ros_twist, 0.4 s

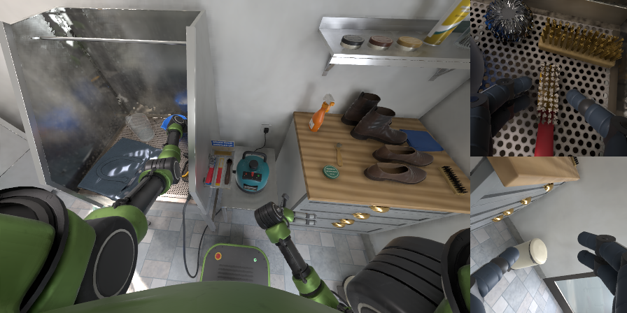R 303 -282 906, 8 -94 -33, -38 -34 86, 66, tips 0 -42 145, 12 41 146, -12 40 146. L 821 312 844, 57 7 -82, 11 -99 0, 39, tips 0 29 146, 12 -27 147, -12 -27 147. Base. Head 5 55. Camera 105 7 1607, 57 5 -82, 9 -100 0

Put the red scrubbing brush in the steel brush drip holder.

right_twist: {linear: {x: 0.000, y: 0.000, z: 0.000}, angular: {x: 0.00, y: 0.00, z: 0.00}}
right_gripper: {position: 0.066}
right_thumb: {thumb_x: 0.000, thumb_y: 0.000, thumb_z: 0.000}
right_index: {index_x: 0.000, index_y: 0.000, index_z: 0.000}
right_middle: {middle_x: 0.000, middle_y: 0.000, middle_z: 0.000}
left_twist: {linear: {x: 0.000, y: 0.000, z: 0.000}, angular: {x: 0.00, y: 0.00, z: 0.00}}
left_gripper: {position: 0.025}
left_thumb: {thumb_x: 0.000, thumb_y: -0.021, thumb_z: 0.000}
left_index: {index_x: 0.000, index_y: 0.021, index_z: 0.000}
left_middle: {middle_x: 0.000, middle_y: 0.018, middle_z: 0.000}
cmd_vel: {linear: {x: 0.000, y: 0.000}, angular: {z: 0.000}}
head: {pan: 0.00, tilt: 0.00}
